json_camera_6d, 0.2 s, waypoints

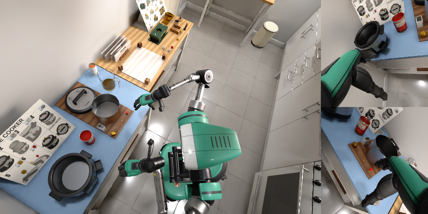R -104 10 1114, -13 45 88, -99 -2 -13, 96, tips 15 -12 123, 21 106 124, 4 106 125, -13 107 122, -28 104 102. L -149 317 898, -13 45 88, 99 2 13, 96, tips 15 12 123, 21 -106 124, 4 -106 125, -13 -107 122, -28 -104 102. Base. Camera 1986, 13 -45 -88
{"right": {"position": [-0.104, 0.010, 1.114], "rotation": [0.045, 0.892, -0.449, -0.991, -0.017, -0.134], "gripper": 0.096, "thumb": [0.015, -0.012, 0.123], "index": [0.021, 0.106, 0.124], "middle": [0.004, 0.106, 0.125], "ring": [-0.013, 0.107, 0.122], "little": [-0.028, 0.104, 0.102]}, "left": {"position": [-0.149, 0.317, 0.898], "rotation": [-0.046, -0.893, 0.448, 0.991, 0.016, 0.134], "gripper": 0.096, "thumb": [0.015, 0.012, 0.123], "index": [0.021, -0.106, 0.124], "middle": [0.004, -0.106, 0.125], "ring": [-0.013, -0.107, 0.122], "little": [-0.028, -0.104, 0.102]}, "base": [0.000, 0.000, 0.000]}

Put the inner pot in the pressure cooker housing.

{"right": {"position": [-0.104, 0.010, 1.115], "rotation": [0.045, 0.892, -0.449, -0.991, -0.017, -0.134], "gripper": 0.096, "thumb": [0.015, -0.012, 0.123], "index": [0.021, 0.106, 0.124], "middle": [0.004, 0.106, 0.125], "ring": [-0.013, 0.107, 0.122], "little": [-0.028, 0.104, 0.102]}, "left": {"position": [-0.149, 0.318, 0.899], "rotation": [-0.046, -0.893, 0.448, 0.991, 0.016, 0.134], "gripper": 0.096, "thumb": [0.015, 0.012, 0.123], "index": [0.021, -0.106, 0.124], "middle": [0.004, -0.105, 0.125], "ring": [-0.013, -0.106, 0.122], "little": [-0.028, -0.104, 0.102]}, "base": [0.000, 0.000, 0.000]}
